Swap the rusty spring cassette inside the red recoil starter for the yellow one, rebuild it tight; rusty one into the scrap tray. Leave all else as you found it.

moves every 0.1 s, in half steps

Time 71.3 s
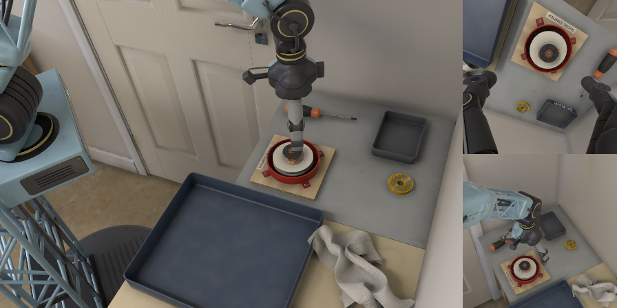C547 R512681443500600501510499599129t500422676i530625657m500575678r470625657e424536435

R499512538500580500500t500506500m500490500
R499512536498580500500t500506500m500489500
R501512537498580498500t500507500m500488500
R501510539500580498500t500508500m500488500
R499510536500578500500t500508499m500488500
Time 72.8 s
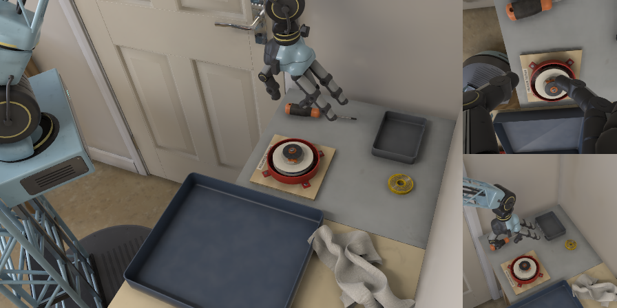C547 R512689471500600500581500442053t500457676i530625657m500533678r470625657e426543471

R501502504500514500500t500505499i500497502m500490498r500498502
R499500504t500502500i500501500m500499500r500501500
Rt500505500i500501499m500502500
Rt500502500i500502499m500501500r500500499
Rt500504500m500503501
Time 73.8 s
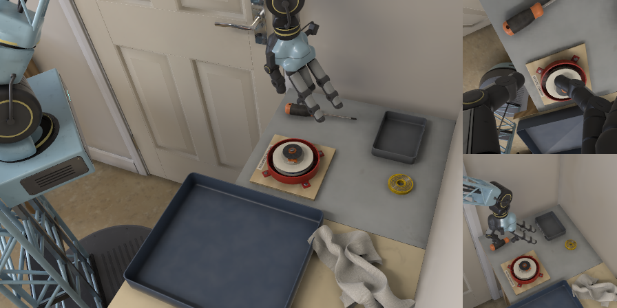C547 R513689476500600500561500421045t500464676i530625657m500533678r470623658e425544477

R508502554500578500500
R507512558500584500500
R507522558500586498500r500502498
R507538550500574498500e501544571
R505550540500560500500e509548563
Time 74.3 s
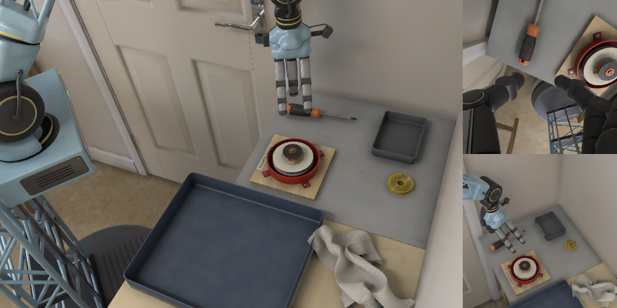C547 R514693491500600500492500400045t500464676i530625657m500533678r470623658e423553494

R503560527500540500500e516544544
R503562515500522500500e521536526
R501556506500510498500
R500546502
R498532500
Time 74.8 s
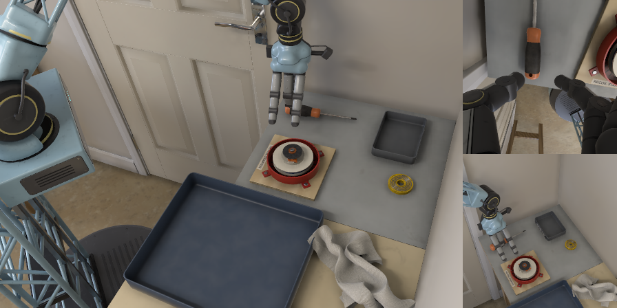C547 R515708495500600500471500404045t500464676i530625657m500533678r470623659e429563502

R500520500
R500510500
hold
hold
hold
hold
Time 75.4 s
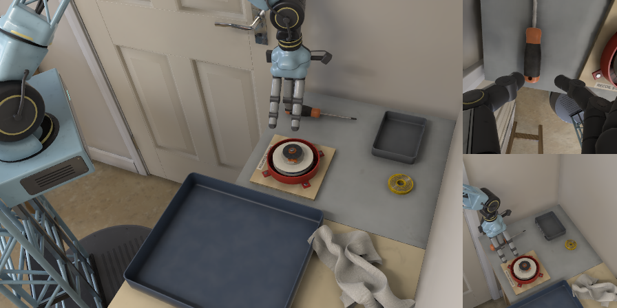C547 R515711495500600500471500404045t500464676i530625657m500533678r470623659e430564502

R503508505493500503500
R508516512489502504500
R509530518485502505500
R509536516485502505500
R506540509489502502500
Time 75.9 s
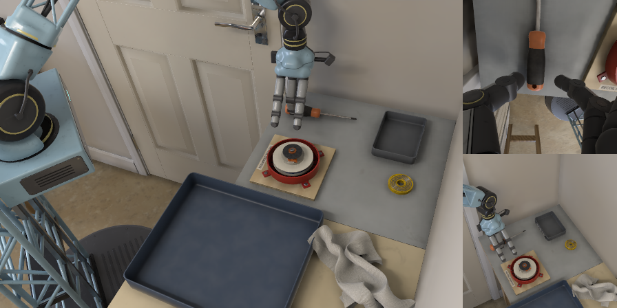C547 R517718498496599489470489405045t500464676i530625657m500533678r470623659e431573511

R501536504
R500526500
R498520498500500500500
R500514500
R500508500
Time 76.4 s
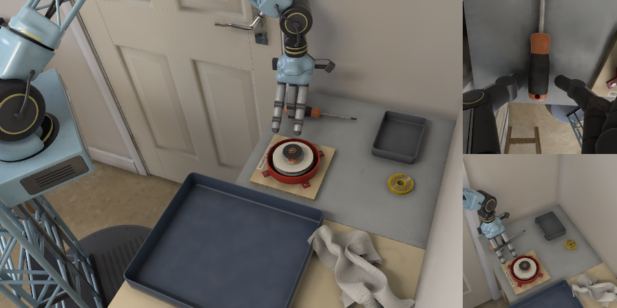C547 R517723498496599489469488406045t500465676i530625657m500533678r470623659e433578513

hold
hold
R500502500
R498500500
hold
R500498500t500499501
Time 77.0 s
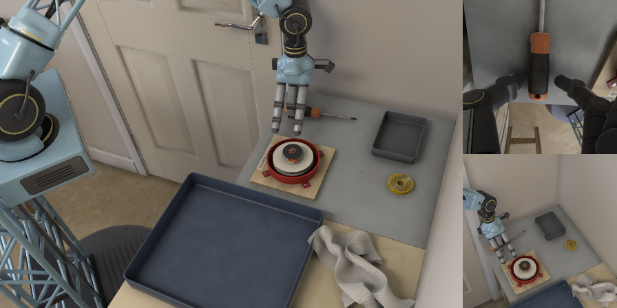C547 R517723498496599489469488406045t500465676i530625657m500533678r470623659e433578513

Rt500501501m500498500r500502498
R500500500t500505500m500495500
Rt500506500m500494500
Rt500506500m500495500
Rt500506500m500494500
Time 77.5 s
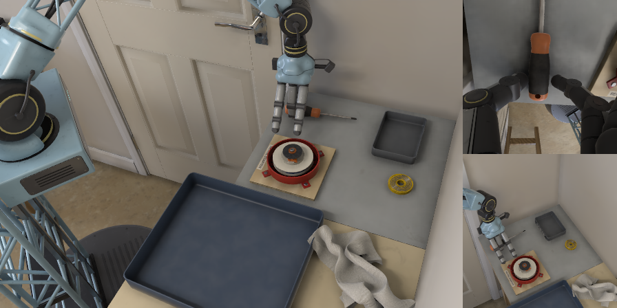C547 R517723498496599489469488406034t500470676i530625657m500527678r470622660e433578513

Rt500506500m500495500
Rt500506500m500494500
Rt500502499m500497499
Rt500503498i500497503m500493497r500499500
Ri500494505r500496503
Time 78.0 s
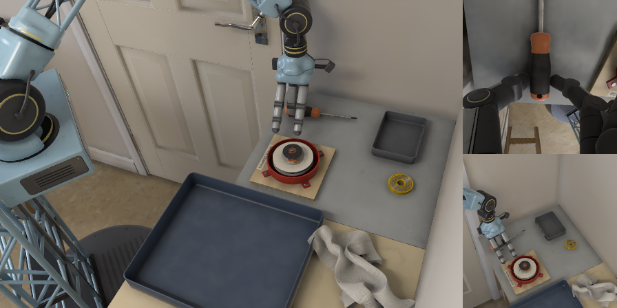C547 R517723498496599488470488406028t500473676i530623658m500525678r470619662e433578513

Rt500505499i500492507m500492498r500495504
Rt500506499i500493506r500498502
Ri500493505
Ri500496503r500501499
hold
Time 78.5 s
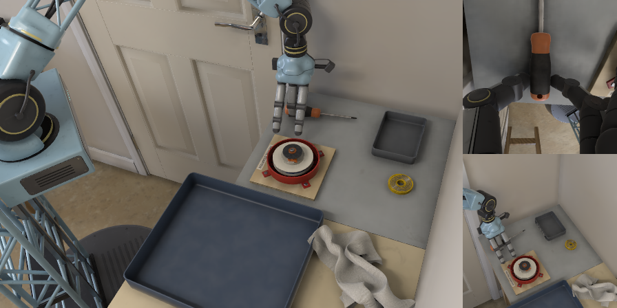C547 R517723498496599488470488406028t500474676i530614666m500525679r470614666e433578513

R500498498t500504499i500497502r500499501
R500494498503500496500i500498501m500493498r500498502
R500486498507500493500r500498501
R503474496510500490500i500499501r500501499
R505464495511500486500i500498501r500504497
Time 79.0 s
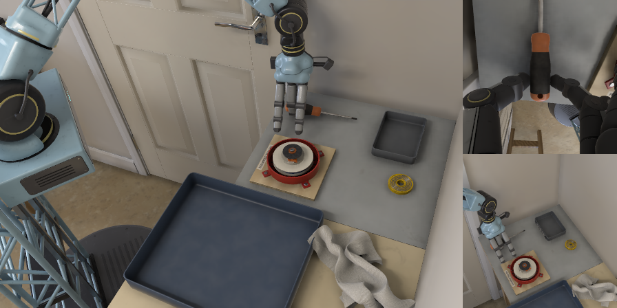C547 R517720498502600494469495405028t500474676i530612668m500525679r470610669e432573510

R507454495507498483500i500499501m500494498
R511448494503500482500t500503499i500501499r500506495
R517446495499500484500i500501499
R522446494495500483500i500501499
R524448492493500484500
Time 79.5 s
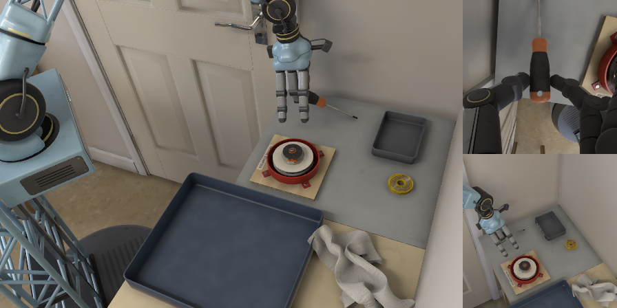C547 R522706496518598494469500405028t500473676i530611667m500525678r470612668e424562506

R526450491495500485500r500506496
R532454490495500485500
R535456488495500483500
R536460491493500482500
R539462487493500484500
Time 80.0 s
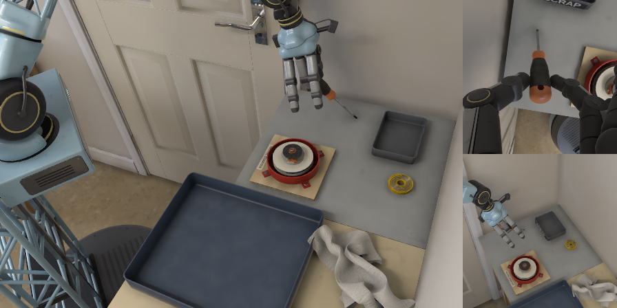C547 R531694493531594489469500405028t500473676i530611667m500525678r470617663e418559508

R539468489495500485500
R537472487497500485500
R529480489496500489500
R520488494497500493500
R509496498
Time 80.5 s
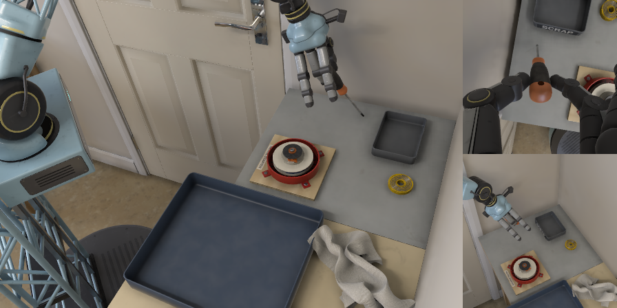C547 R539689491540591487469500405028t500473676i530611667m500525678r470617663e417559509

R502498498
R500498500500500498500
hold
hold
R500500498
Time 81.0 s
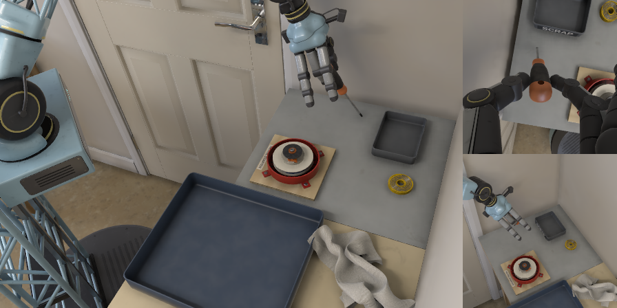C547 R539689491540591487469500405028t500473676i530611667m500525678r470617663e417559509

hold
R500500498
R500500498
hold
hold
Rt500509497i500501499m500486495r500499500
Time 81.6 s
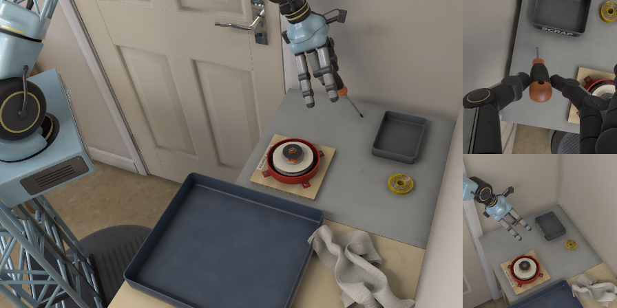C547 R539689490540591487469500405028t500473676i530611667m500525678r470617663e417559509

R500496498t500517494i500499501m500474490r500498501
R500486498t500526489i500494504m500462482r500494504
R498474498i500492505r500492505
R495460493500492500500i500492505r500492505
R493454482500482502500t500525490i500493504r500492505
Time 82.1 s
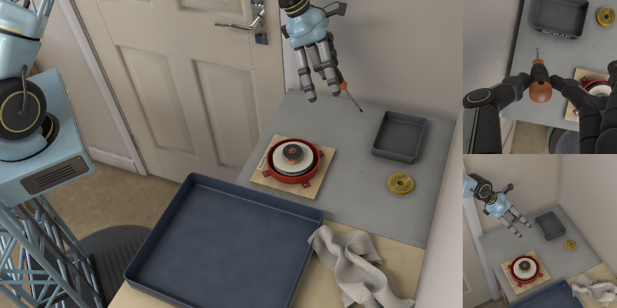C547 R539682489541590488473500404025t500475675i530604672m500523678r470608669e415556507

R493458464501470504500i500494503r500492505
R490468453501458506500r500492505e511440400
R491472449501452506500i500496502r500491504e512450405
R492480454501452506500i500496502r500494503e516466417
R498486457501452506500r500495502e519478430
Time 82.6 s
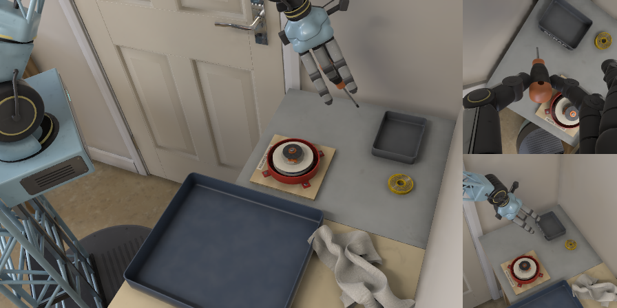C547 R537675478538592504512499401025t500475675i530597676m500523678r470597675e417543485

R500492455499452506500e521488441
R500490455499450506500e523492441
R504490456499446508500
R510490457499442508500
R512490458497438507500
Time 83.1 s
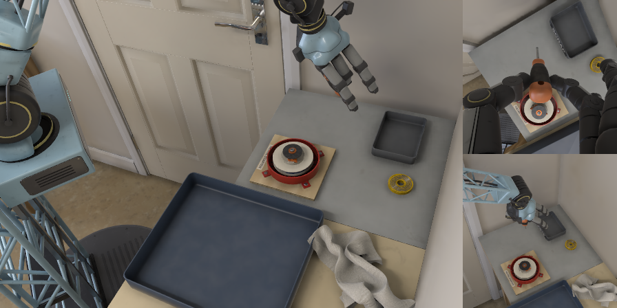C547 R538673467527595519558500419025t500475675i530596676m500523678r470595676e424541468

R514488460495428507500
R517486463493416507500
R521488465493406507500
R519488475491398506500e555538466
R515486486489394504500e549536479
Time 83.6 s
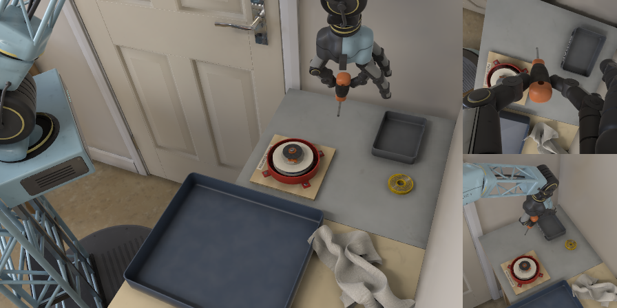C547 R542669459503597523599500489025t500475675i530596676m500523678r470595676e437547455

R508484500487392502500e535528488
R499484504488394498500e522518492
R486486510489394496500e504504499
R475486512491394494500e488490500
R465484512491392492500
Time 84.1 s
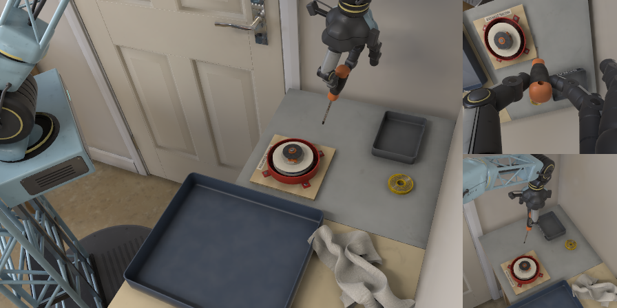C547 R539666460490599508563500578025t500475675i530596676m500523678r470595676e441550453

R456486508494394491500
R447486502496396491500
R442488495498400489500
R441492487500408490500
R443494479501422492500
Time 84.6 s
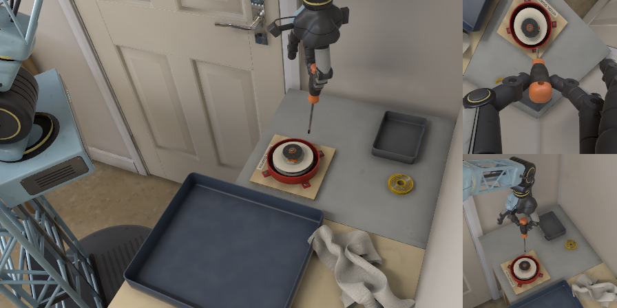C547 R524663459498600499477500597025t500475675i530596676m500523678r470595676e427539448

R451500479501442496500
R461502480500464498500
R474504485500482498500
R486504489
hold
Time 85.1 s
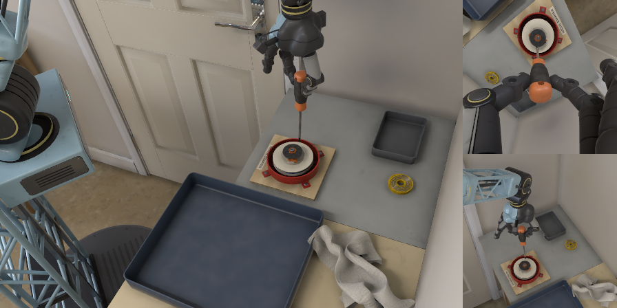C547 R517664454501600500454501589025t500475675i530596676m500523678r470595676e419533443

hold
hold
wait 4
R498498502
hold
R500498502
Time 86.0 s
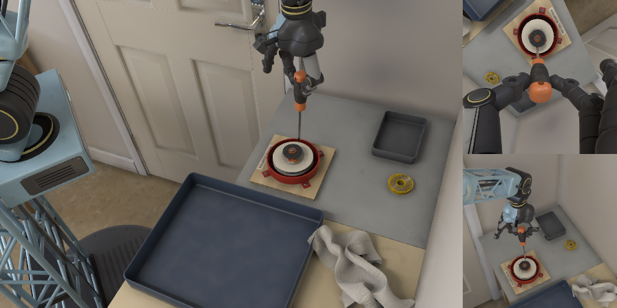C547 R517664455500600500455500589025t500475675i530596676m500523678r470595676e419533443

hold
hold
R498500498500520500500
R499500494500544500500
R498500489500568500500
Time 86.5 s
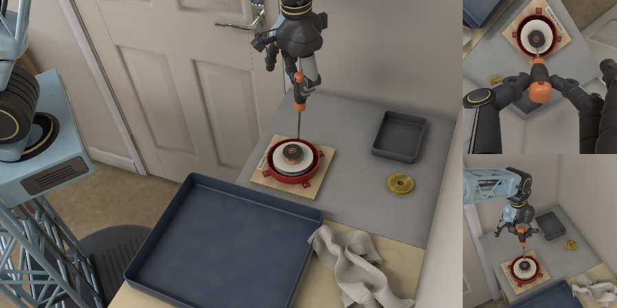C547 R517664454500600500469500595025t500475675i530596676m500523678r470595676e419533444

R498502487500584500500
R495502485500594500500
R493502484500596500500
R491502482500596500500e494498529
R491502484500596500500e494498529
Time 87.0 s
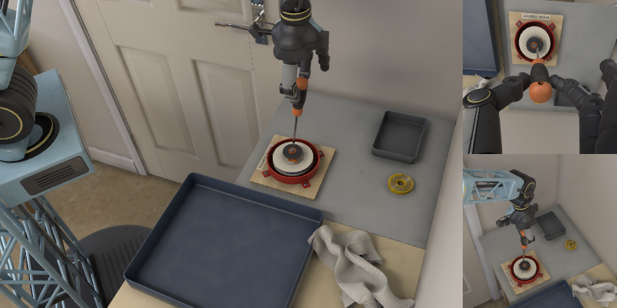C547 R515665450499600500551500586025t500475675i530596676m500523678r470595676e418533449

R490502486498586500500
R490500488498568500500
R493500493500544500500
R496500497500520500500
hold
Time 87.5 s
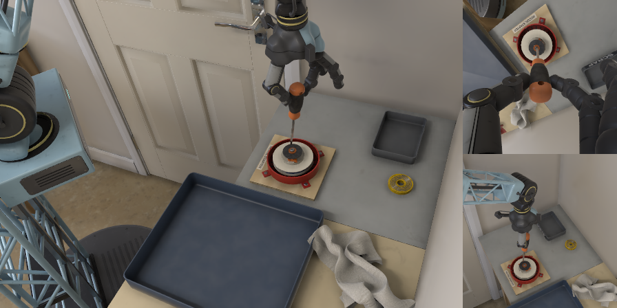C547 R514665448499600500588501548025t500475675i530596676m500523678r470595676e417533453

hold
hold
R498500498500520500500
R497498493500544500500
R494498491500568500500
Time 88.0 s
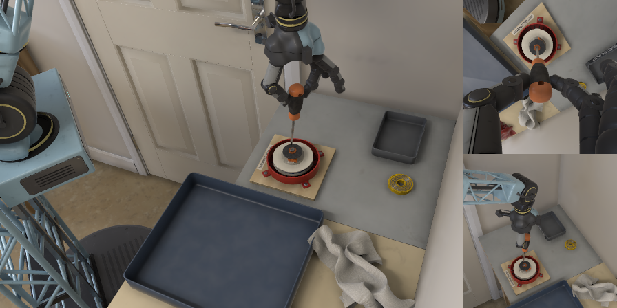C547 R513665447499600500594501534025t500475675i530596676m500523678r470595676e417533454

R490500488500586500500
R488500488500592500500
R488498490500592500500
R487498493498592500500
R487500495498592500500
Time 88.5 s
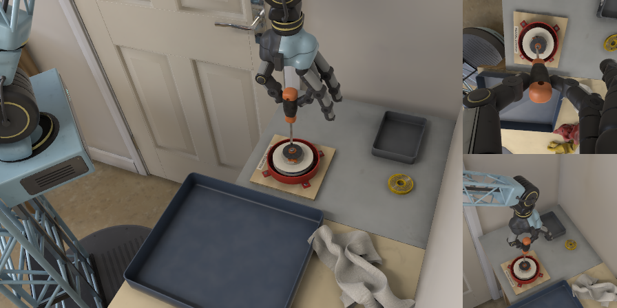C547 R510665444499600500589501454025t500475675i530596676m500523678r470595676e415533460

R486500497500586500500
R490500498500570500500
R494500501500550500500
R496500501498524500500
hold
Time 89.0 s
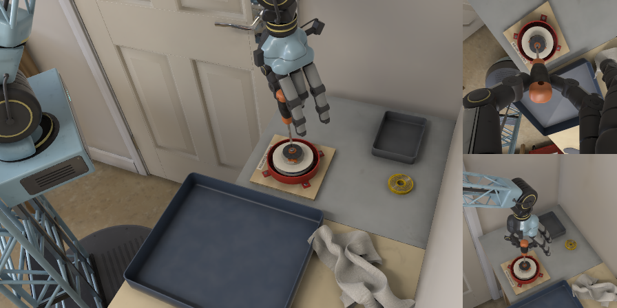C547 R508665444499600500551501414025t500475675i530596676m500523678r470595676e413534465

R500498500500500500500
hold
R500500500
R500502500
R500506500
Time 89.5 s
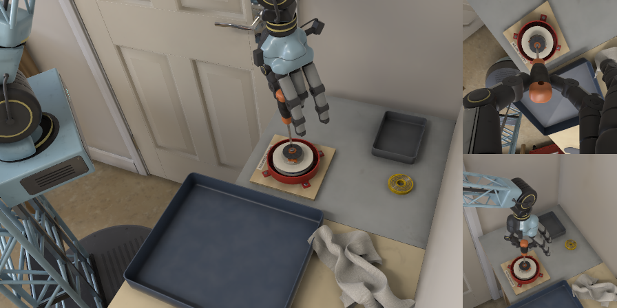C547 R508665444499600500551501414025t500475675i530596676m500523678r470595676e414534465

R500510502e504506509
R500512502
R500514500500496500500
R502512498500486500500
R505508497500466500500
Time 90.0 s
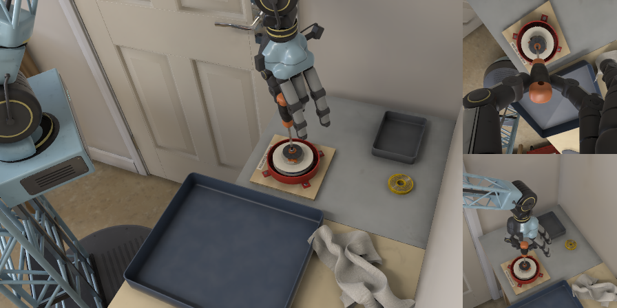C547 R508668444499600500555501416025t500475675i530596676m500523678r470595676e415535466

R508506500500446500500
R510506500500430500500
R512506500500418500500
R514504503500410500500
R515504505500406500500
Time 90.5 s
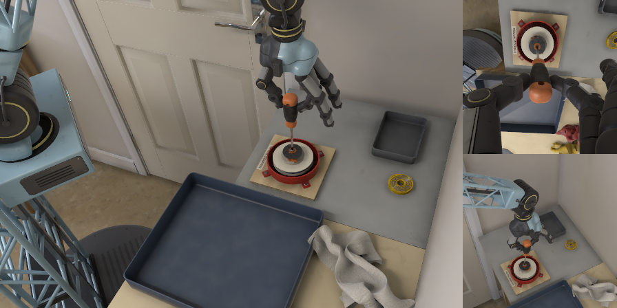C547 R511668444500600500594500466025t500475675i530596676m500523678r470595676e417534459

R513504507502404500500
R511504508502404500500
R510504510500402500500
R508504514500402500500
R507504516500402500500e505502483
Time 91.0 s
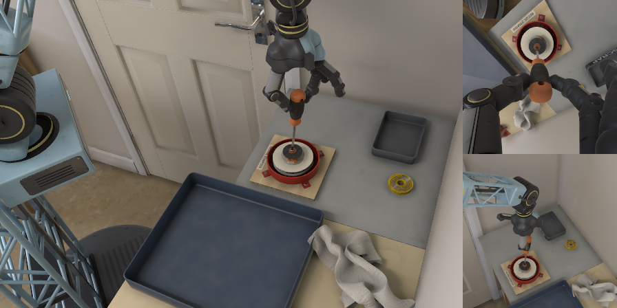C547 R514668446500600500586500552025t500475675i530596676m500523678r470595676e419534451

R503504515500402500500
R501504516500402500500
R497504514500402500500
R495504513500402500500
R491502515500402500500
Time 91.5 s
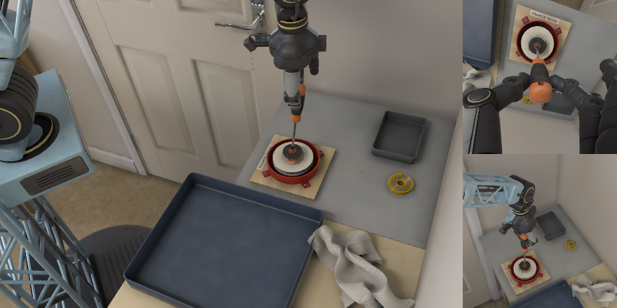C547 R514668450500600500513500599025t500475675i530596676m500523678r470595676e419533446

R490502512500404500500
R490504510500406500500
R488504508500406502500
R487502506500406502500
R485502503500412500500
